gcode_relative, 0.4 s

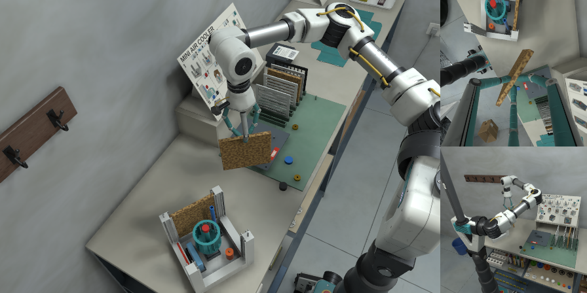R 495 -84 386, -4 -4 -100, 59 -80 0, 16, tips 0 -13 200, 13 7 199, -13 8 199. Base. Camera 160 542 1217, 36 -52 -78, -87 -49 -7

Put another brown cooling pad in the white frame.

G91 G1 X-22.3 Y113.2 Z12.8 A0.2 B0.8 C8.5 S1.0
